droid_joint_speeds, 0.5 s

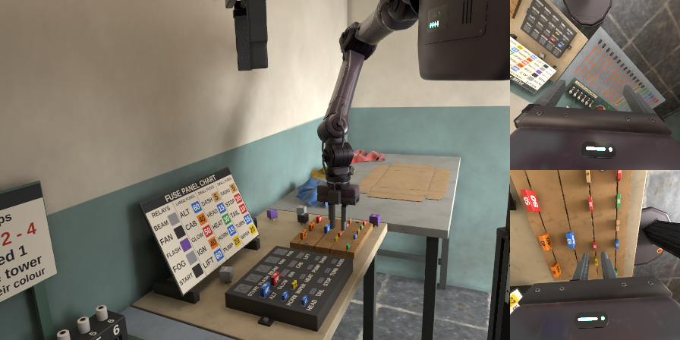R joints -5 79 -60 106 -27 -25 44, 195 -384 60, 1 0 -100, -80 61 0, 22. L joints 132 23 -121 95 -75 37 156, 499 115 516, 0 0 -100, 0 100 0, 110. Torso joints 928. Base. Camera 578 645 498, -14 -96 -24, -99 16 -5

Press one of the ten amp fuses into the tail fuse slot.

[-0.04, 0.02, -0.03, -0.06, 0.08, 0.06, -0.05, 0.80, 0.00, 0.00, 0.00, 0.00, 0.00, 0.00, 0.00, 0.00, 0.000, 0.000, 0.000, 0.000]
